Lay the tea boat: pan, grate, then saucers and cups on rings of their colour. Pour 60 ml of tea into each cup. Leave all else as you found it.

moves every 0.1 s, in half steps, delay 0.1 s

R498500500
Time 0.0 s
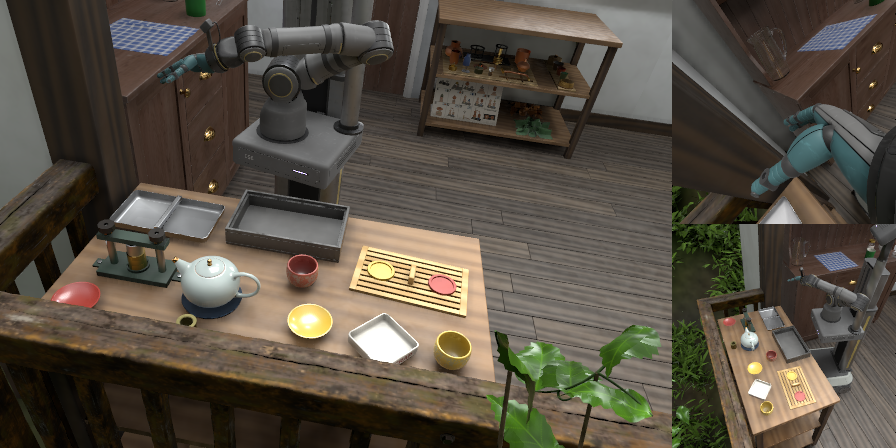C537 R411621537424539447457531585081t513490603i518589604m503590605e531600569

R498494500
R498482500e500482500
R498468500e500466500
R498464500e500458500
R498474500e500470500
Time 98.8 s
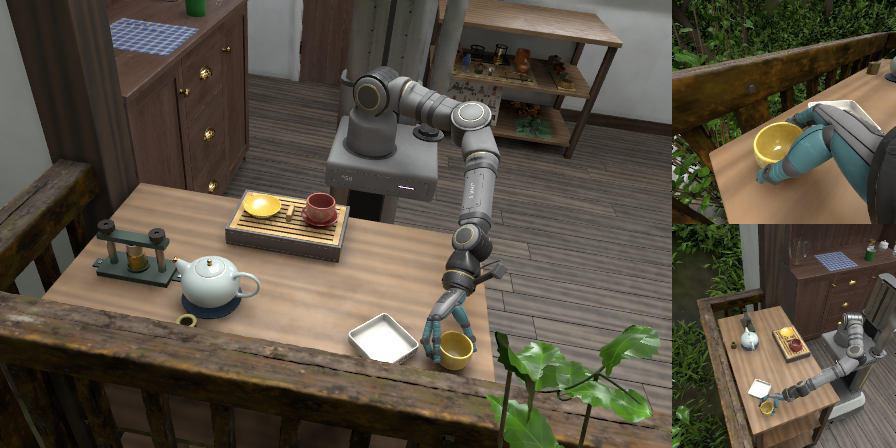C537 R570683401528564429407500464064t513502606i517581607m504576606e588625518

R500492500
R498480500m500492499
R493464507500504500500i500499500
R482452515500508500500
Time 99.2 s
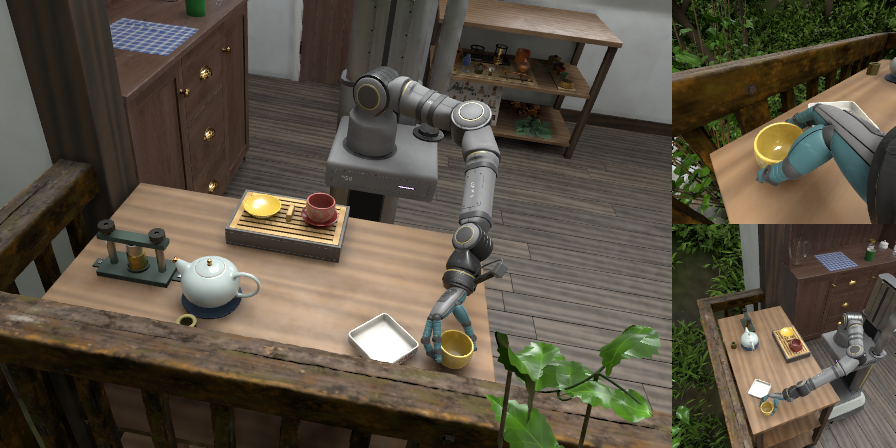C537 R570682401528564429407500464062t513502605i517579607m503575605e588624518

R462452537500518500500
R439462556500528500500t499510500i500498500m501491499
R423470574500536500500
R413474580500540500500
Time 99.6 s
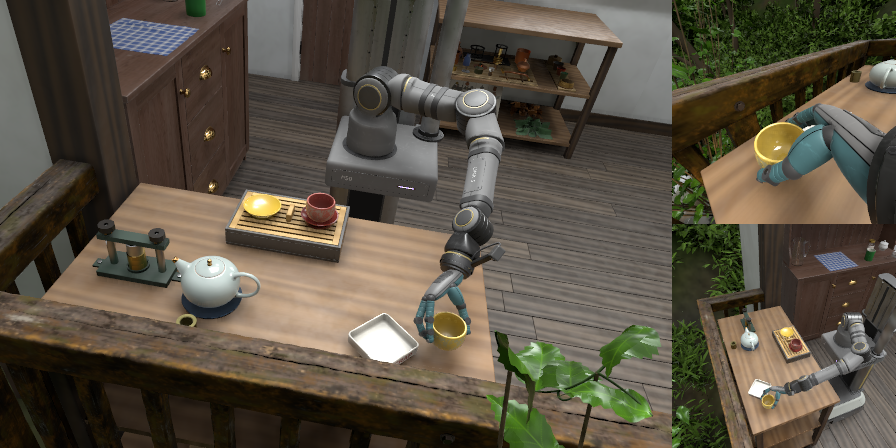C537 R564674407521564426404500473062t513502605i517578607m503575605e591619523

R409472584500542500500
R409472586500544500500
R407474585500544500500
R407474585500544500500
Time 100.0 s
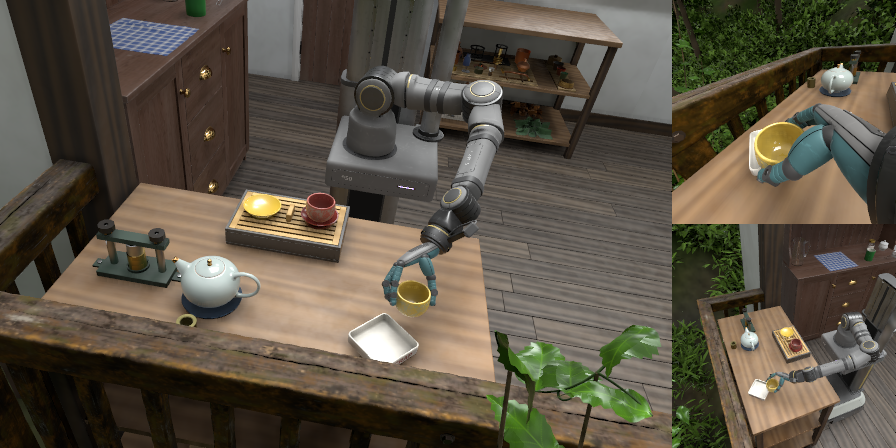C537 R548669422502564423400500498061t513502605i517578607m504575605e595617531

R407474585500544502500
R409474584500546502500
R407474583500546500500
R407474583500544500500
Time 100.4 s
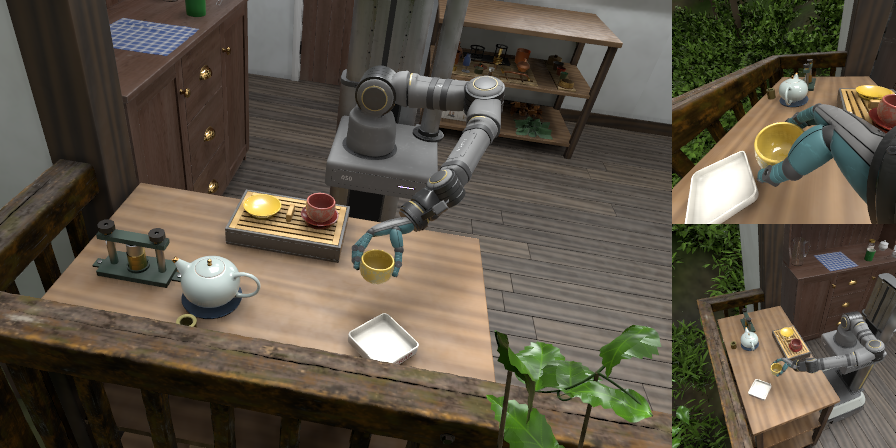C537 R531665438481564425403500524061t513502605i517578607m504575605e597616537

R407474583500544500500
R407474583502544500500
R405474583502544500500e492490485
R405474583500544500500e491490480
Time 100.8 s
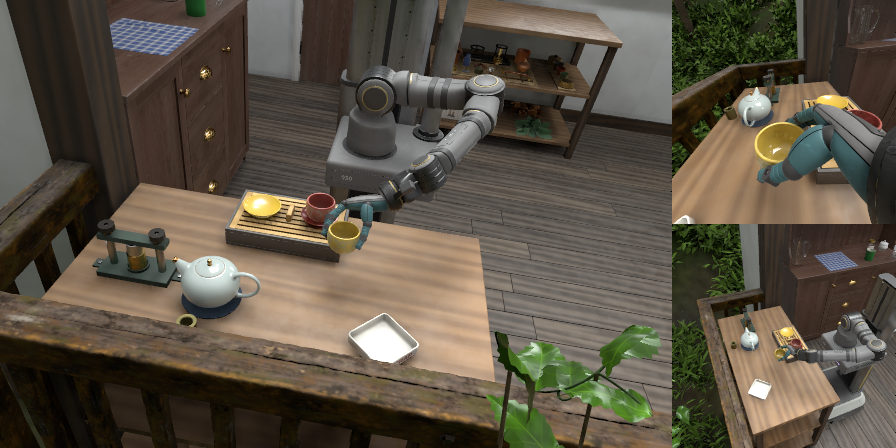C537 R514660453462564433413500550061t513502605i517578607m504575605e598615537

R407478583500544500500e488494474
R407482581500544500500e485498465
R405494581502544500500e482504457
R405504581500544500500e475508448
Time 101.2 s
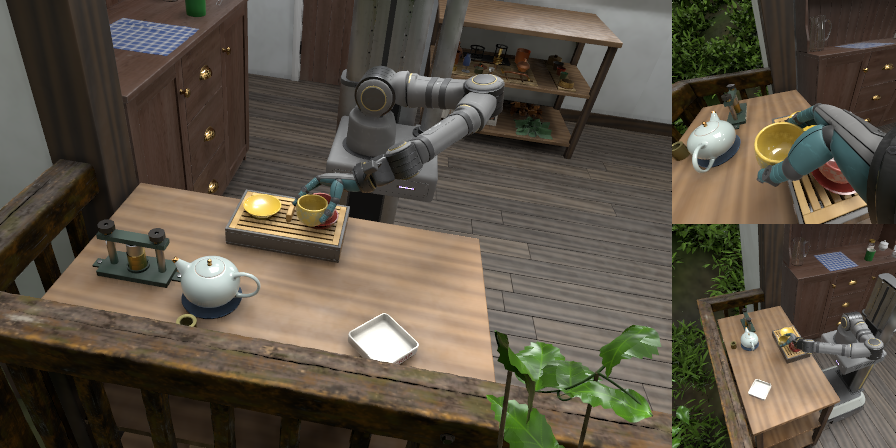C537 R497656469446564446430500571061t513502605i517578607m504575605e595614533

R410518580500542500500e470514443
R417524573500538500500e468518443
R428526562502532500500e467518447
R442524550500528500500e470512455
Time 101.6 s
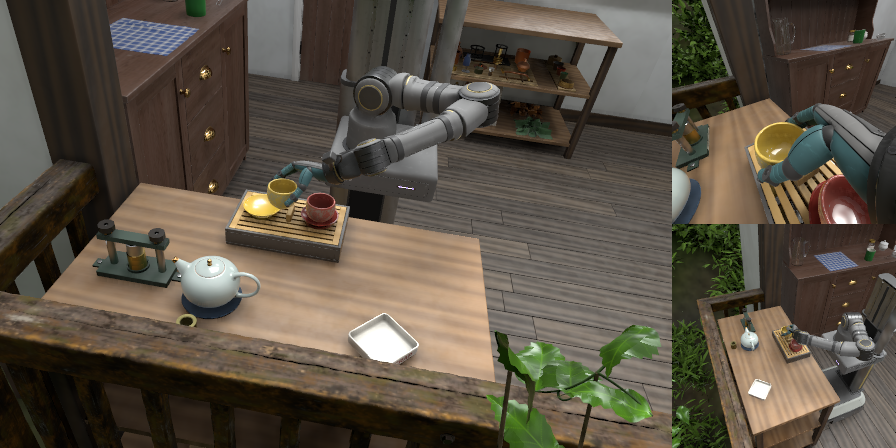C537 R481658484434564462450500587061t513502605i517578607m504575605e590616523

R458516536500520500500
R472510522500512500500
R486504512
R493502503500502500500
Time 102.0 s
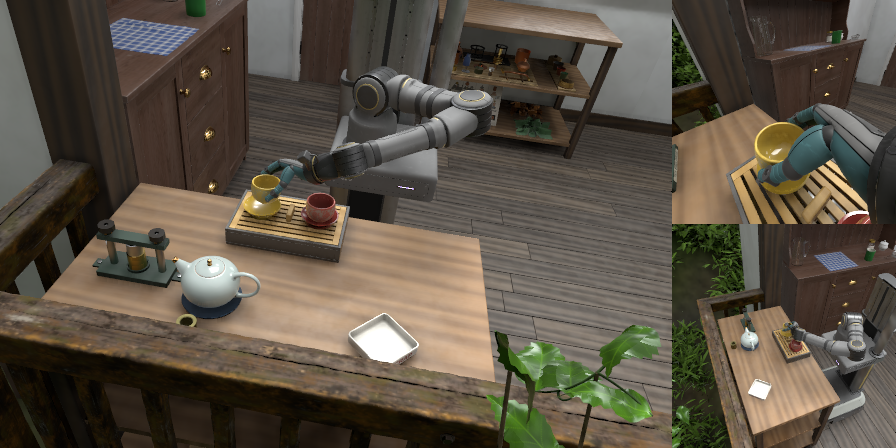C537 R473662492429565472463500593061t513502605i517578607m504575605e585617516

hold
hold
hold
R498506500502500500500
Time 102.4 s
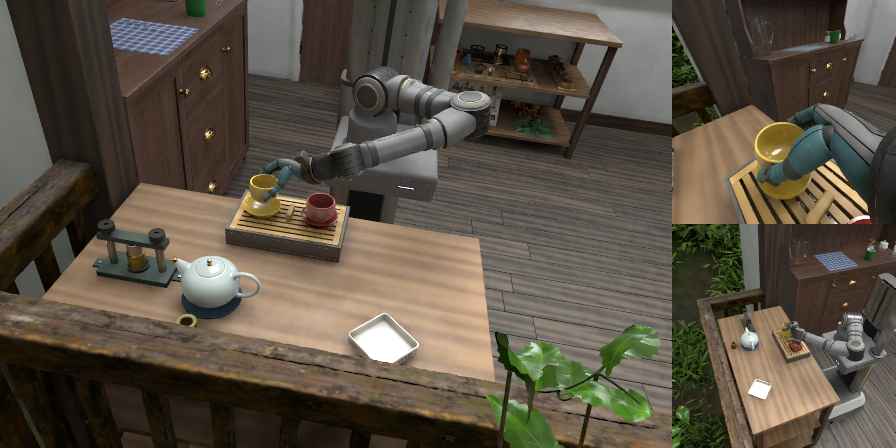C537 R472662492429564472464500593061t513502605i517578607m504575605e585617516

R496516501502500498500
R493526503503500496500
R492530503503500496500
R494528501
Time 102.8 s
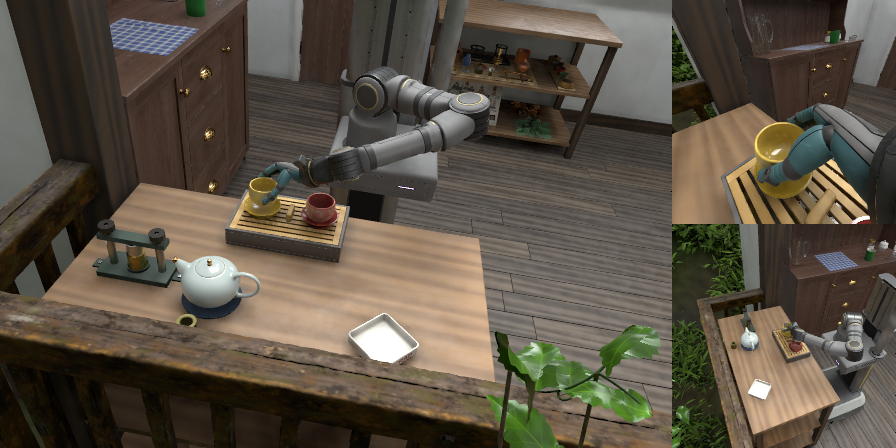C537 R471665493429566473464499593061t513502605i517578607m504575605e584618515

R496522499
hold
hold
hold
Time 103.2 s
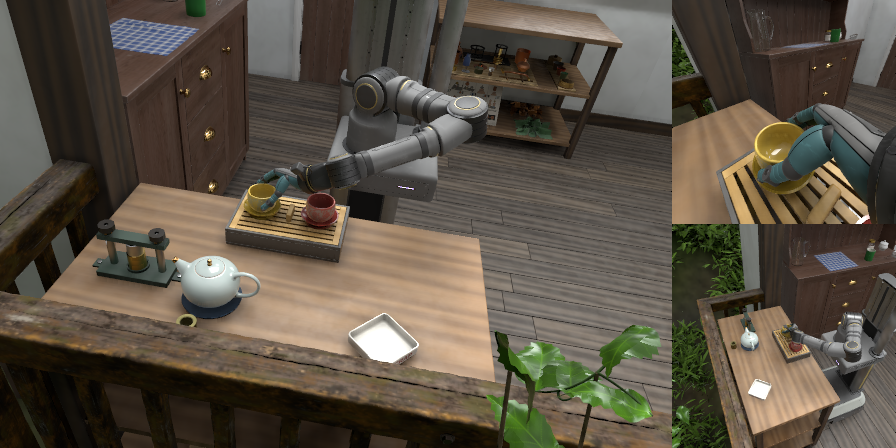C537 R471669493430566473464499593062t513502605i517578607m504575605e583620514

Rt500508500m500493499
Rt500503500i499500500m500498500
Rt500499500i500501500m500501500
Rt500499500i500502500m500501500
Rt500498500i500502500m500502500
Rt500498500i500502500m500502500
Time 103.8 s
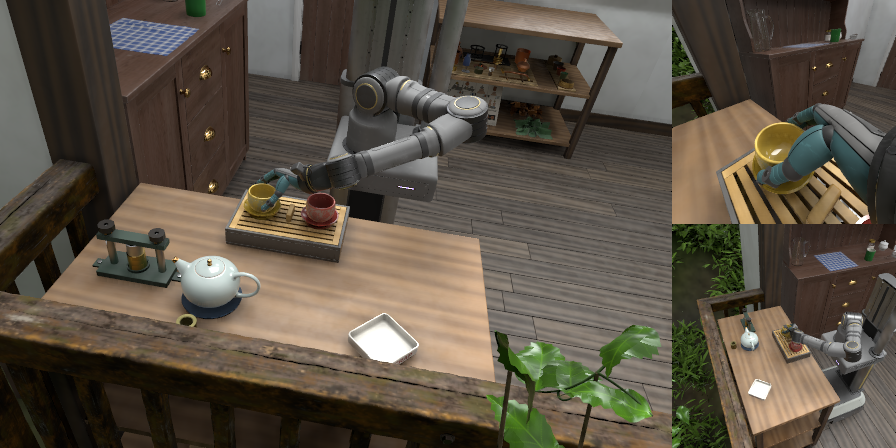C537 R471669493430566473464499593065t512500604i517580607m503577605e583620514

Rt500493500i500506498m500507500
Rt500492499i500508497m500510500
hold
Ri501507498
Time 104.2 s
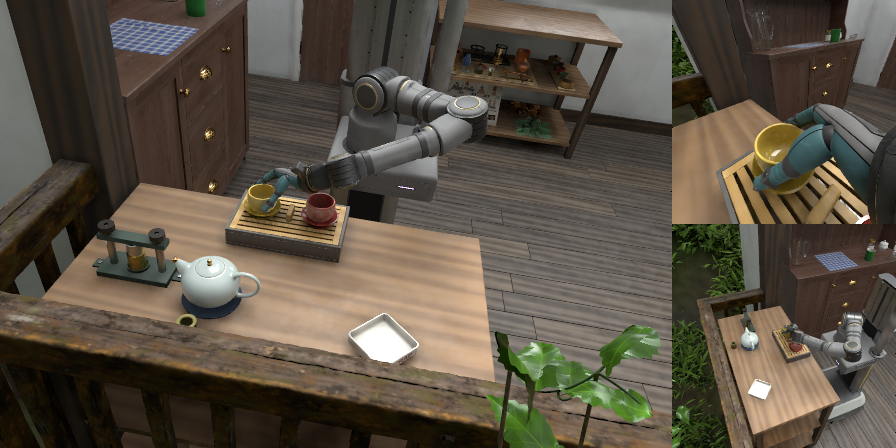C537 R471669493430566473464499593079t512493604i517584606m503585606e583620514

hold
Ri500503499
Ri500499500
hold
hold
